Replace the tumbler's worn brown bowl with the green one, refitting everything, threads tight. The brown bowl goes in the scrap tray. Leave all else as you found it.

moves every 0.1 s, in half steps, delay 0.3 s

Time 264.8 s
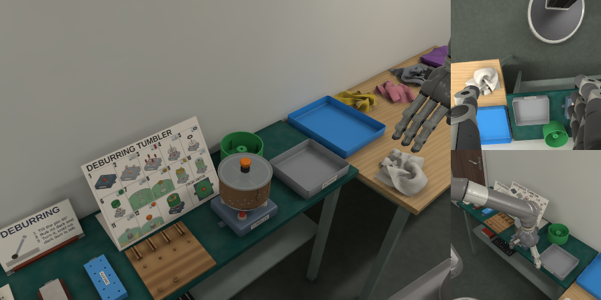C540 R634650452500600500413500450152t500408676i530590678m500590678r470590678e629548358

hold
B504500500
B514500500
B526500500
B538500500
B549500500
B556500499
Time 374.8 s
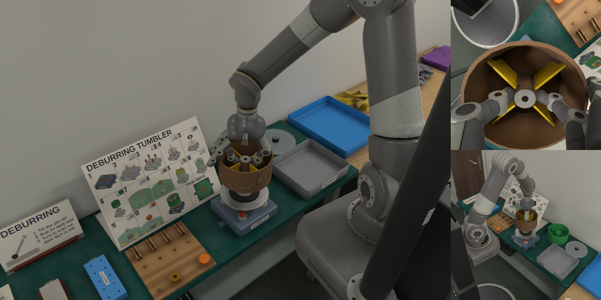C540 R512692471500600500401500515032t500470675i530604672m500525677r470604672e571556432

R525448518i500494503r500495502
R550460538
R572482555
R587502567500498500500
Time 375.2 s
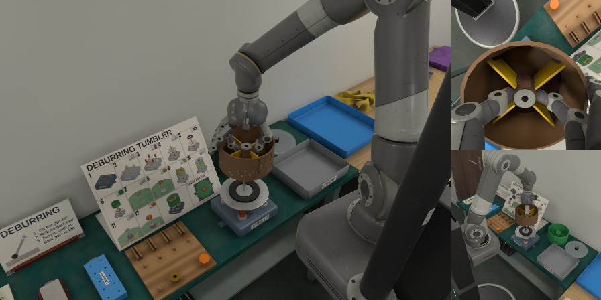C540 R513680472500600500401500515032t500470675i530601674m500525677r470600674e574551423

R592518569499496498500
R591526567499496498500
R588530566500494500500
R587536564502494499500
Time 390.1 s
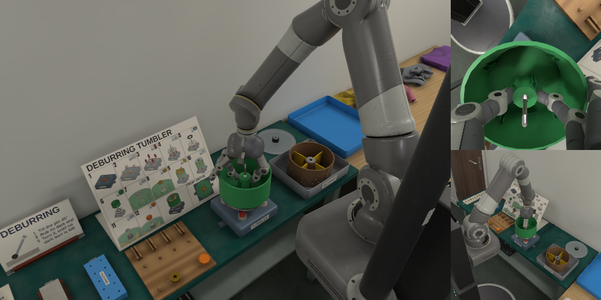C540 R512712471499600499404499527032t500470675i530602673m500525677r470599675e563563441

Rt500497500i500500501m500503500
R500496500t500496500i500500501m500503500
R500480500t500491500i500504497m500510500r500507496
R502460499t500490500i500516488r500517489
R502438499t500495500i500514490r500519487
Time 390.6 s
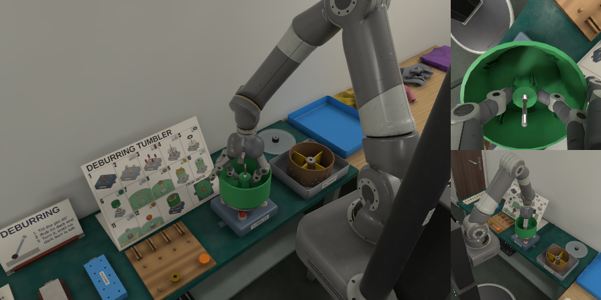C540 R512712471499600499403499526038t500466675i530604673m500528677r470600674e563563441

R500428500t500499500i500512491r500516489
R498436501i500513489m500501501r500510492
R500452500
R500474500r500503497
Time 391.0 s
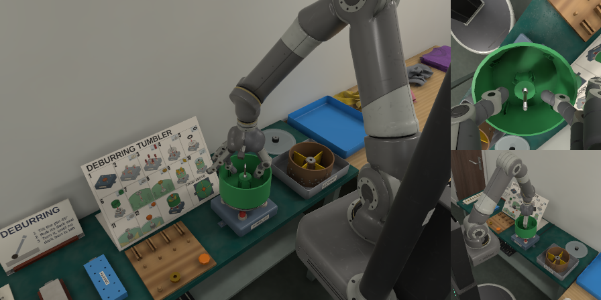C540 R512703471499600500403499526056t500458675i530611668m500537677r470614666e566559436

hold
hold
hold
Rt500500501m500501500
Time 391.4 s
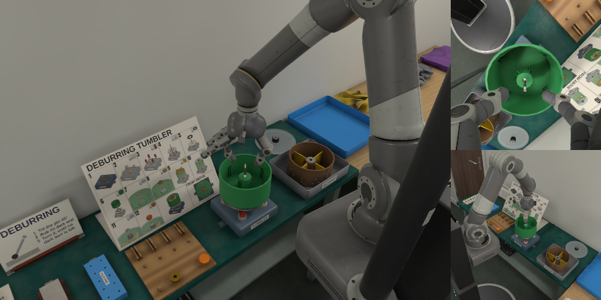C540 R512693471499600500403499526056t500459675i530624658m500538678r470623658e570555429

Rt500493503m500508502
Rt500476506m500524504
Rt500460503m500540502
Rt500457498m500540498
Rt500472496m500529496
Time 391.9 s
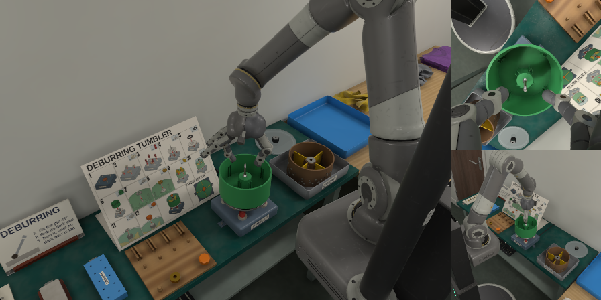C540 R512693471499600499403499526060t500457676i530624657m500540679r470624657e570555429

Rt500485496
Rt500491497m500506498
Rt500495498
R504498502t500502499m500496500
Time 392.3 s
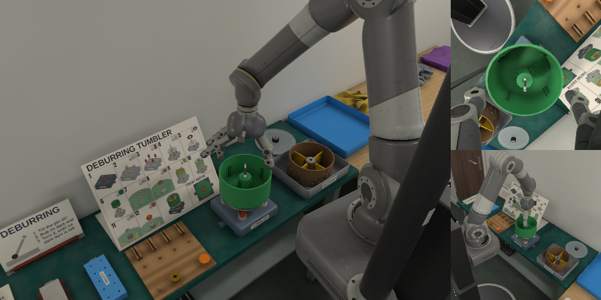C540 R512693471499600499403499526147t500414679i530624657m500585680r470624657e570555429

R517488513t500512500m500488500
R534482526500502500500t500511499
R549490536500504500500t500509499m500490499
R557504541500506500500t500508499m500490499
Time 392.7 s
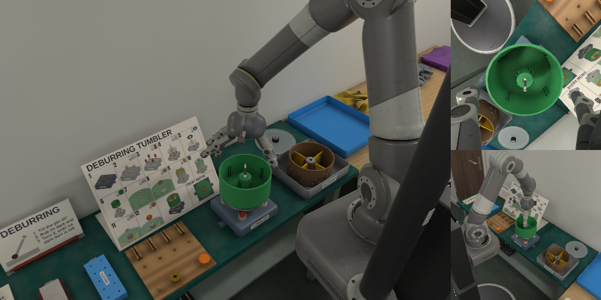C540 R512693471499600499403499526152t500409677i530624657m500589678r470624657e570555429

R555512542500508500500t500507499m500489499
R554514540500508500500t500507500m500489500
R554516540502510499500t500507500m500488500
R555516542502514499500t500507500m500487500
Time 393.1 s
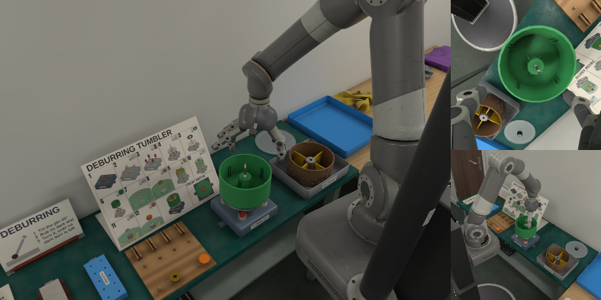C540 R522691479499600500404499529129t500422676i530624657m500574678r470624657e574554429

R555518542500516500500t500508500m500488500
R554522540500516500500t500509500m500488500e521512527
R554522540501518497500t500509500m500488495e519514528
R553522538501520497500t500509500m500488491
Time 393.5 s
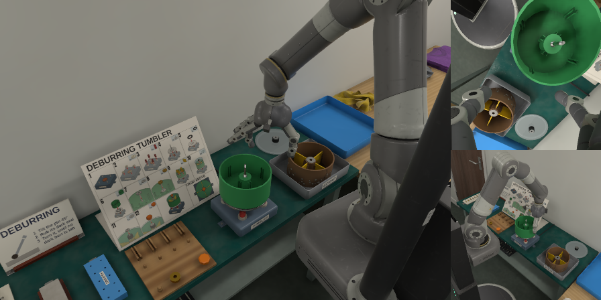C540 R534694488499600500407499537106t500430676i530624657m500559678r470624657e578555433

R551524539500520500500t500509500m500487484
R553526538500522500500t500510500m500488487
R551524539502520499500t500510500m500496493
R551526539502516499500t500510495m500497497
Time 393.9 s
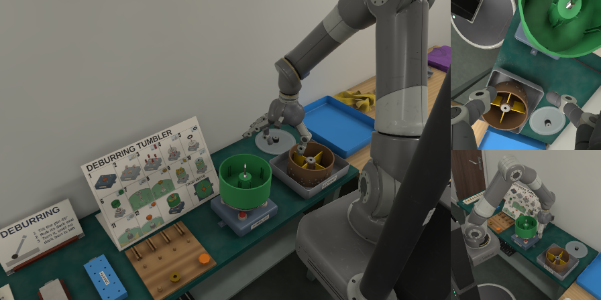C540 R546699497500600500413500549081t500439676i530624657m500543673r470624657e582559439

R551528539502514499500t500512489
R552530537500514500500t500511485
R549530536500512500500t500512486
R549534536502510499500t500508497i500498502m500493498r500498502
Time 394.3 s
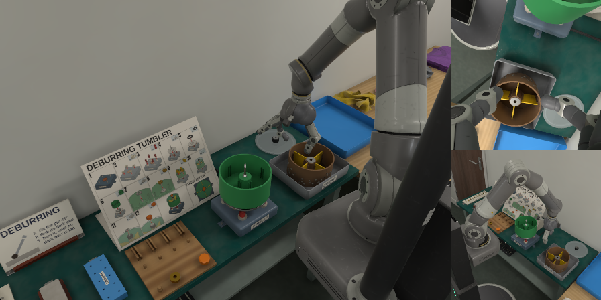C540 R558705506500600500421500562060t500450675i530624657m500533661r470624657e586563445

R547536535502508499500t500496503i500501500m500499500r500501500
R546538533502506499500t500498500m500501501
R537542527t500500496m500503501
R525540518500502500500t500504495
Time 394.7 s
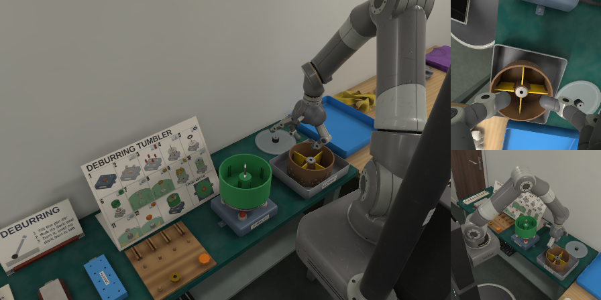C540 R569712514500600499428500569042t500465660i530624657m500530660r470624657e590569452

R512524509t500504499i500498501m500492497r500496503
Rt500502499i500501499m500501500r500499500
Rt500503499i500501499m500496499r500499501
Rt500500499i500505496m500504501r500502498
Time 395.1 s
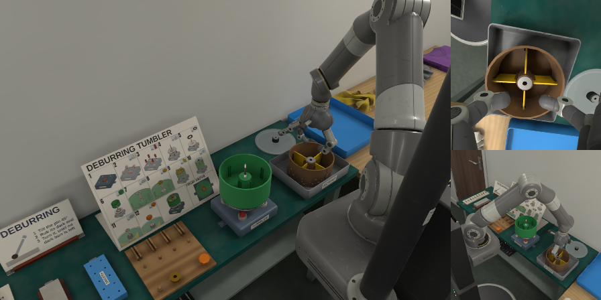C540 R577721520500600499430501571043t500464659i530624658m500531660r470625656e593576459

R498504501m500503501
R500522500t500499500i500502498
R501540497500498500500i500501499
R499552498
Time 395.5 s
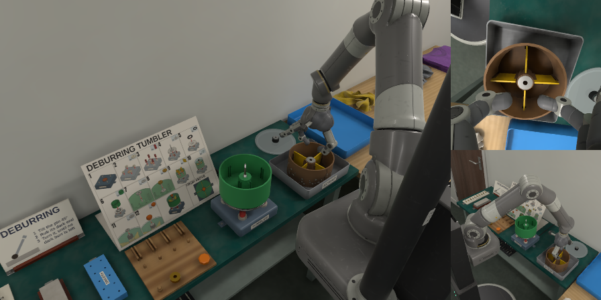C540 R578722520500600499430500571038t500467658i530622659m500528659r470624657e594577460

R500554500
R500544500
R499528498
R500514500
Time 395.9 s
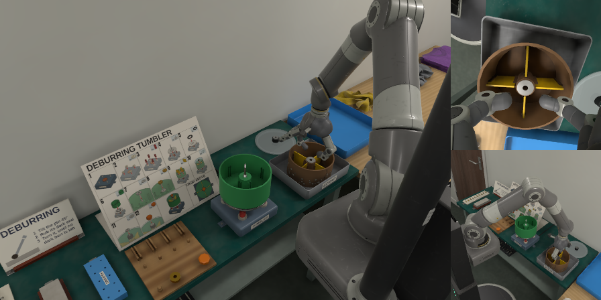C540 R578730520500600499429501571041t500466658i530625657m500531660r470624657e593581464

hold
hold
hold
Rt500506500m500495500
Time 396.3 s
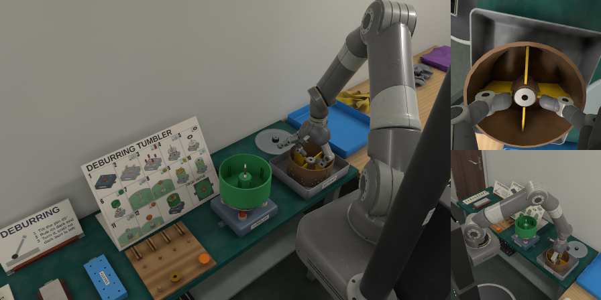C540 R578737520500600499429501571041t500466658i530625657m500531660r470624657e593586467

hold
Rm500495500
Rt500503500m500495500
Rt500502500m500495500
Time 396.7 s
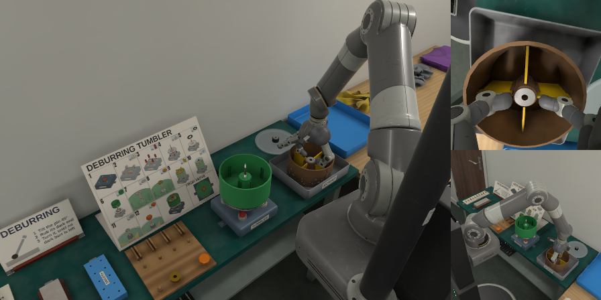C540 R578737520500600500429500571037t500469658i530625657m500529660r470624657e593586467

Rt500503500m500495500
Rt500503500m500495500
Rt500499500m500499500
Rt500501499i500498502m500497498r500499502
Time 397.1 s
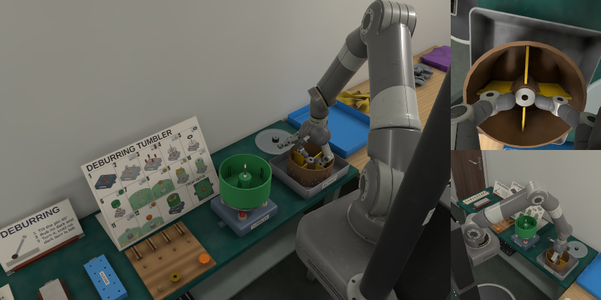C540 R578737520500600499429500571027t500472658i530625657m500523660r470624657e593586467

Rt500502498i500493506m500495497r500496504
R499490498r500493506
R499470498t500504498i500492506m500495498r500493506
R500456500i500492506r500492506
R500452500i500492506r500492506
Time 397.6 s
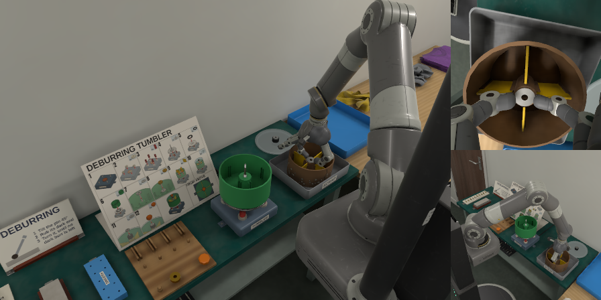C540 R578737520500600499429500571026t500472658i530621660m500522660r470622659e593586467

R495446496t500504499i500492505r500492506
R487432489500496500500i500493504r500492505
R467422476500492500500i500495503r500493504
R442422458500490500500i500494503
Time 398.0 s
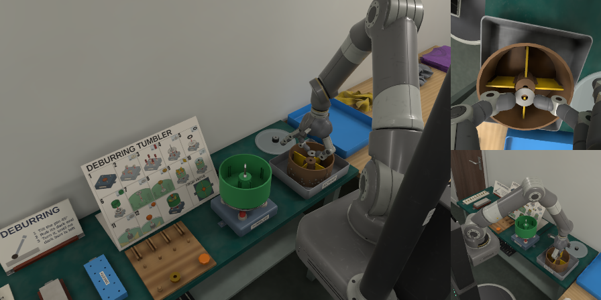C540 R578727520500600500429500571026t500473658i530612667m500522660r470613666e593580463

R425428445500484500500i500494503r500495503
R418438437497478499500r500495503
R414448435497474499500e476464452
R410458435498470501500
